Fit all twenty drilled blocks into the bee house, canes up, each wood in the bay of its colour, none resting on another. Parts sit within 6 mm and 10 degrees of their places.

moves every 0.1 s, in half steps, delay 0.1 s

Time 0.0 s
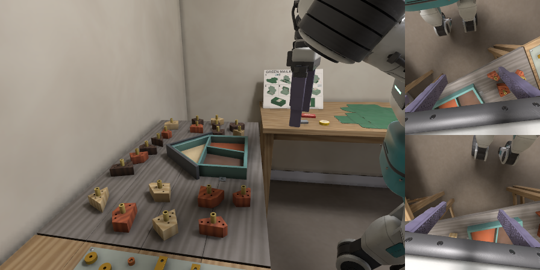C523 R583556464500600500448500415128e645504503 L558550396500600500448500415128e537495325

hold
B503500496
B511500485
B521499470
R498502504 B531499456
R500502504 B539498445
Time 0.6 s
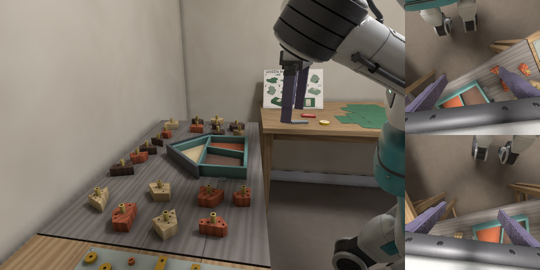C523 R583556473500600500441500419128e648504508 L553550408500600500441500419128e527495339

L500500504 B545498436
B548497431
R502500502 B549497428
B549496430
R502500500 B546497435
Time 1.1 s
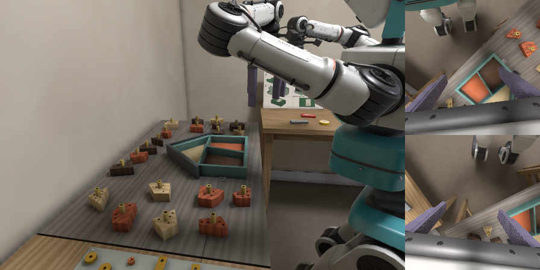C523 R591556504500600500422500437128e662504520 L545550448500600500422500437128e501495389

B540498443
L500500498 B532498453
R500498498 B523499465
B513500480
B507500494
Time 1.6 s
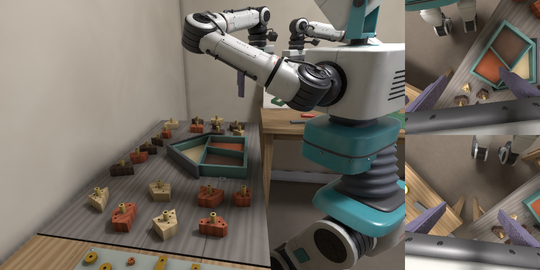C523 R599556521500600500413500450128e672504525 L545550474500600499413500450128e492495421

R498498496 L498498494 B514500501
B528500501
R496504506 B538500500
B538500500
B527500500
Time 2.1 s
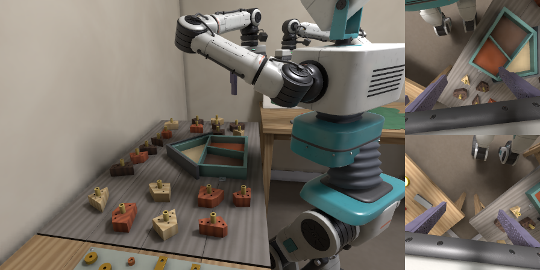C523 R591557534500600500413500450128e665504538 L537550486500600500413500450128e485495433

B511500501
B502500507
B501500516
B504500527
R496502502 B507500538
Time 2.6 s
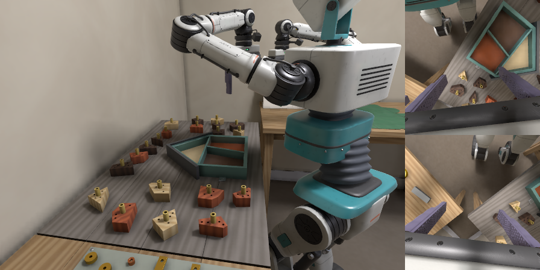C523 R584556536500600500416500446128e657504544 L533550486500600500416500446128e483495431

B510501547
B512501555
R498500500 L498502500 B513501562
B514500568
L500500498 B514501573
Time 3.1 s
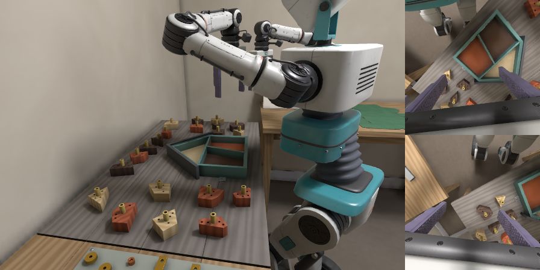C523 R557556534500600500429500429128e627504557 L518550474500600500429500429128e481495409

B515501577
B515501579
B516501579
L500500500 B515501577
B515501575
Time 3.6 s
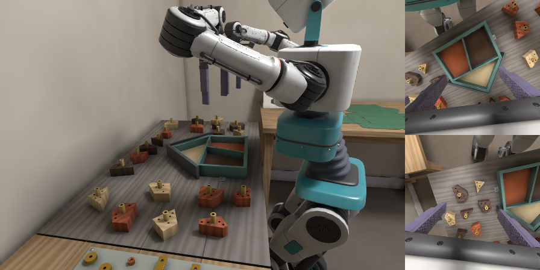C523 R522556521500600500453500412128e582504564 L502550452500600500453500412128e486495380

B514501572
B513501566
B512501560
B510501552
B508500544
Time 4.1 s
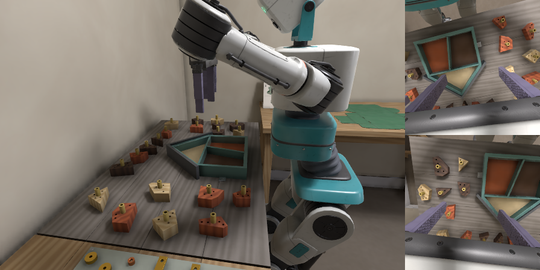C523 R498556503500600500476500403128e545504560 L495550432500600500476500403128e497495357

B507500534
L502500502 B505500524
L500500502 B503500514
R502500502 L500500502
hold
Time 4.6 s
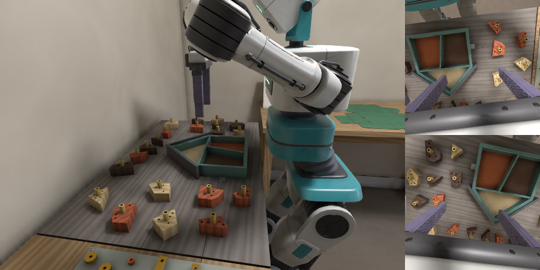C523 R491556497500600500484500401128e533504557 L494550425500600500484500401128e502495351

hold
hold
hold
R498508508500502500460 L492508496500500500460
R497518522500506500460 L483522487500500500460
R492540546500512500460 L459548472500500500460
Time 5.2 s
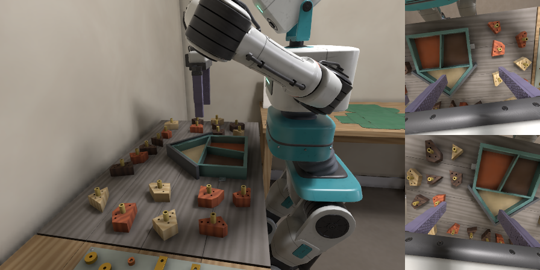C523 R491558498500600500483500401128e535506558 L493551424500600500484500401128e501497350

R485560567500518500500 L440570457500498500500
R482572579500522500462 L428584451500498500460
R484574585500524500500 L424588447500498502469
R484576587500524500500 L422590446e503546472
R484576585502524500500 L422590446500498502500e505538476
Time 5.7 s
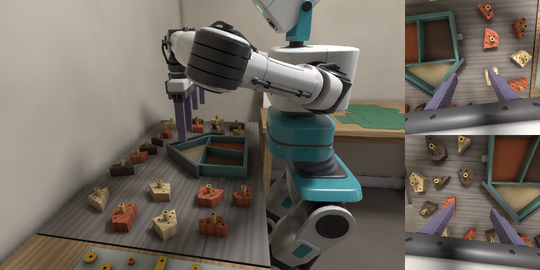C523 R487575518500600499464500407083e544517568 L475572412501600500485500401072e501510341

R484572583502524500500 L424586447
R485564575500522502500 L432578451
R490546552500516502500e520510511 L453554468
R495526530502508500500e508504504 L473528483
R497508512e500500500 L488510491
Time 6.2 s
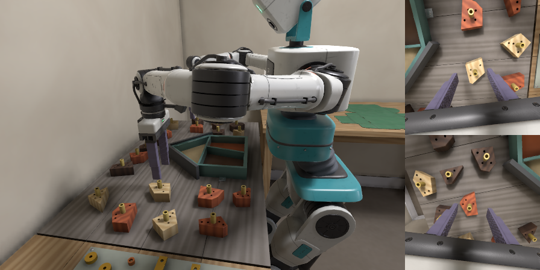C523 R484591536500600500448500415072e550522572 L459591401501600500486500401072e501519339

hold
hold
hold
R500500500
hold
R500506500
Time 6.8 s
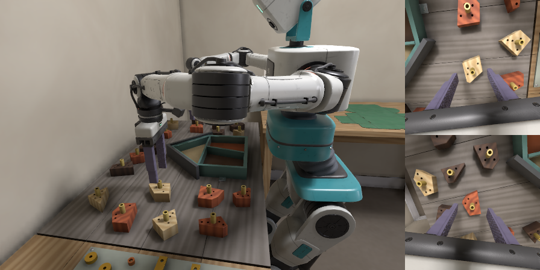C523 R483592537500600500447500415072e550522572 L458592400500600500486500401072e501519338

R500516500
R498530502
R498540502
R500540500500500502460
R500532500500500502460
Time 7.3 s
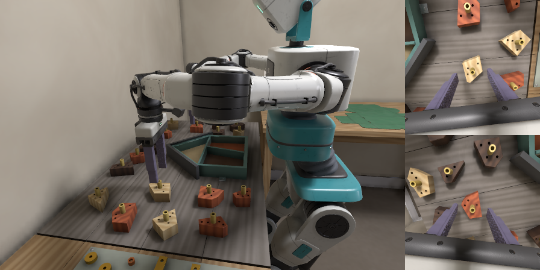C523 R483600538500600500447500415072e549525572 L458592400500600500486500401072e501519338

R500518500500500500460
R500508500
hold
R500500500500500500460
R500500500500500500466
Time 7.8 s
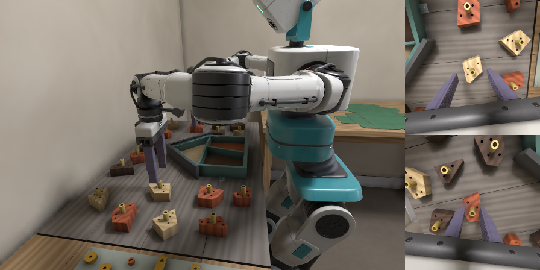C523 R483603538500600500447500415032e549526572 L458592400500600500486500401072e501519338

hold
hold
hold
hold
R500484500
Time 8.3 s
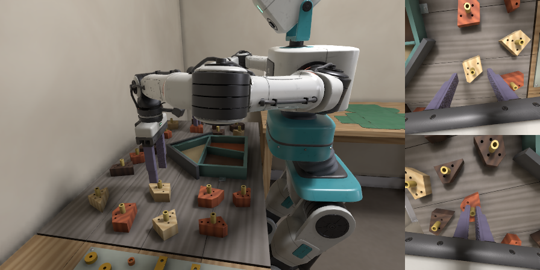C523 R483603538500600500447500415013e549526572 L458592400500600500486500401072e501519338

R500464498500502500500
R502428492500506500500
R507404484500514500500
R516418461500532500500 L500500500
R525448437500550500500
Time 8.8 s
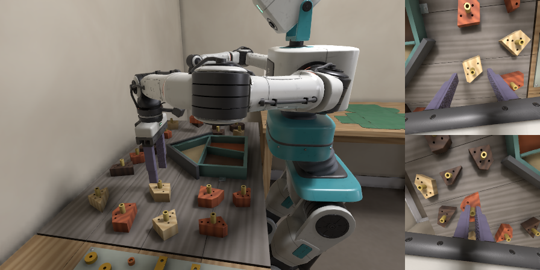C523 R485585533499600500437500423013e550520572 L458592400500600500486500401072e501519338

R531476423500562500500e484480489
R534494415498568500500e479480485
R534502413498570498500
R534500413498570498500
R534500413498572500500
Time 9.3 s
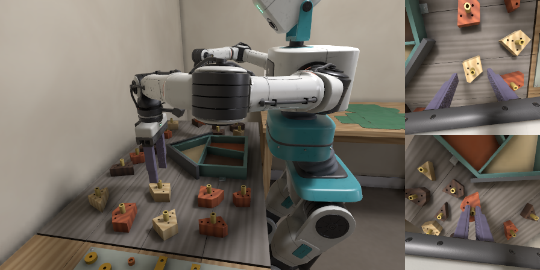C523 R494582511500600501403500474013e543516567 L458592400500600500486500401072e501519338

R534500413498572502500
R534500413498570500500e460478464
R534500415498568500500
R529506425498562500500
R525512441498550500500
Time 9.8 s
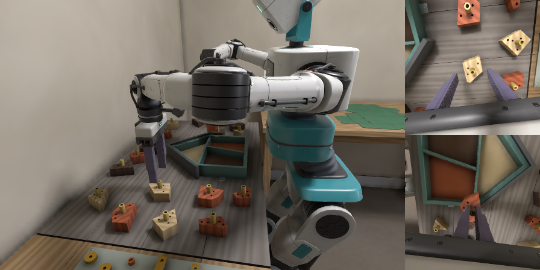C523 R503582488499600500407499537013e531511557 L458592400500600500486500401072e501519338

R514526467500530500500
R505536486500512500500
R500532496498504500500
R500520500
R500508500
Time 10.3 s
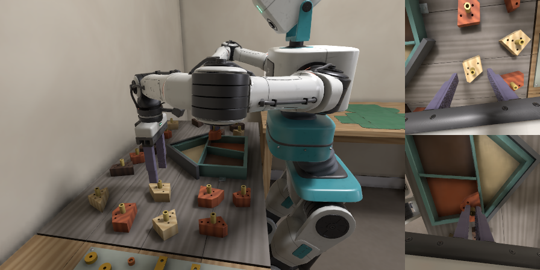C523 R505590483500600500413500550013e528513554 L458592400500600500486500401072e501519338

hold
hold
hold
R500502502 L498512500500498500500
R498504502 L498524500
R498508500 L500536500
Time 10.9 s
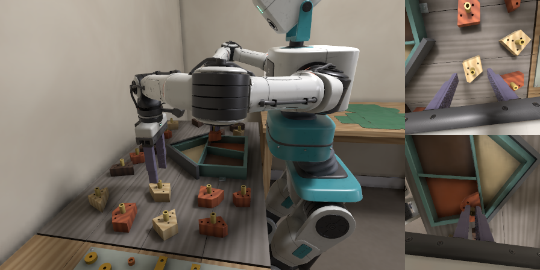C523 R505590483500600500413500549013e528514554 L458594400500600500487500401072e501520339

R500512500 L500542500500500500460
R500518500 L500538500500500500460
R500522500 L498526500500500500460
R500528502 L500514500
R498530502e496508498 L500504500500500500460
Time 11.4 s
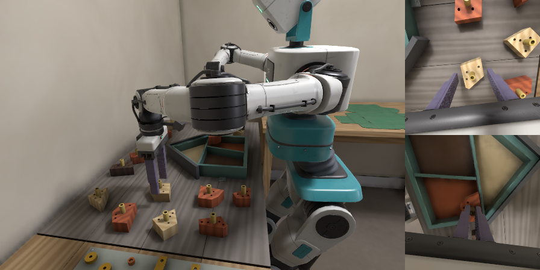C523 R504595483500600500413500550013e527517554 L458603400500600500487500401052e500524339

R498524502 L500500500500500500460
R498518502
hold
R500502500
hold
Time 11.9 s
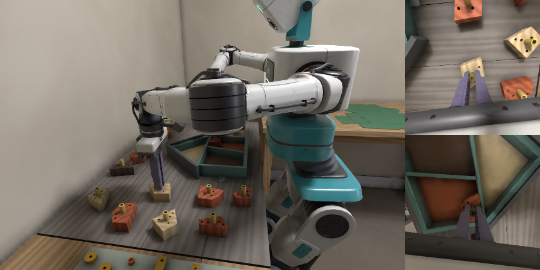C523 R504600484500600500413500550013e527518554 L458603400500600500487500401013e500523339

hold
R500502500500500498510 L500484500
L500464500500502500500
L502428506500506500500
L506406510500514500500e504456504
L511416527500536500500
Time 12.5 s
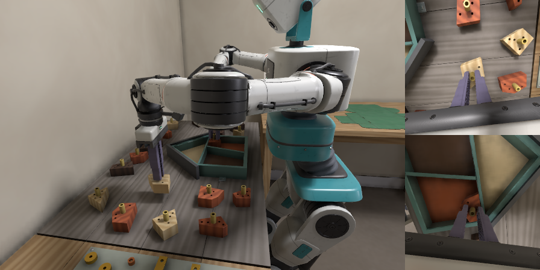C523 R504600484501600500413501549023e526518554 L458589401500600500481500402013e501518339

R500496500 L516446543500558500500
R500484500 L520476553500570500500
R500468500 L522492555500576500500
R496450506500498500500 L523500557500578500500
R485442517500496500540 L523500557500578500500e480498537
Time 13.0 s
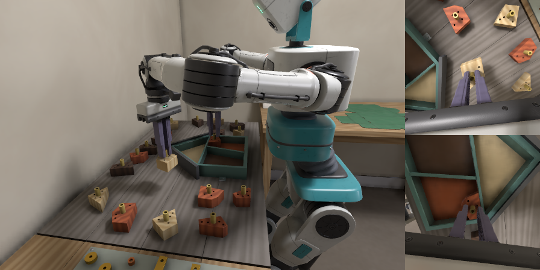C523 R504593484500600500413500549023e528515555 L464582415500600500426500433013e496515347

R466460543500492500540 L523502557500578500500e482494537
R447484566500488500540 L521500559500578500500e482496541
R434498581500484500540 L521500559500578500500e482500543
R430502589502482500522 L523500557500578500500
R428502591502482500500 L523500557502578500500
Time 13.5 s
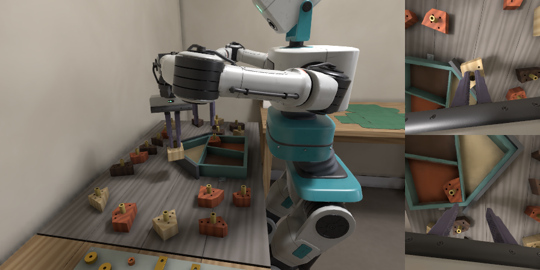C523 R489588502501600500408501538072e535515561 L470582431500600500400500502013e491515359

R428500591500482502500 L521500557502578500500
R428500591500482502500 L521498557500578500500
R426500591502482502500e496502498 L523500557500578500500e490498550
R426500589502482502500e488500491 L523500557500578500500e492496550
R426500589502482502500 L522500555502576502500e492502550
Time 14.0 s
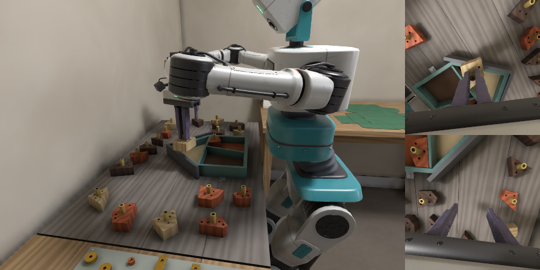C523 R470588527501600499403501522072e536518563 L476582446500600500428500569013e488515372

R426504589502482500500 L518504549502568500500e494506542
R426506587502482502500 L516514539500556500500
R428514585502482502500 L509528522500534500500
R434518577502484502500 L504536510
R454516552502488502500 L500530502502502500500
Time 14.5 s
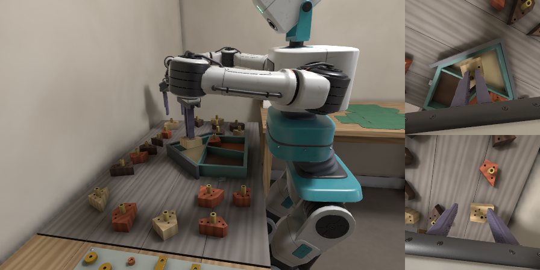C523 R451591551501600499400501506072e525522554 L480587455500600500462500592013e487519380

R473510529 L500518500
R485502511502498502500 L500508500500500500500
hold
hold
hold
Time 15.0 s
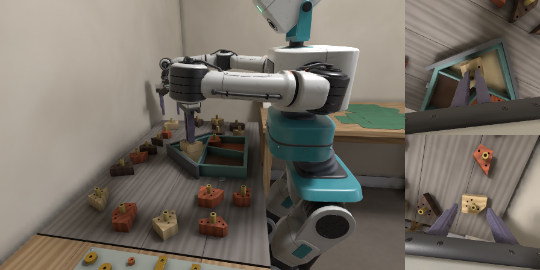C523 R447592555500600500400500504072e522523550 L480590455500600500462500593013e487520380

R498512500 L500500500
R498524502 L500504500
R498536500500498500500 L500510500
R498540500500498500460 L500512500
R498536500500500500460 L500518500
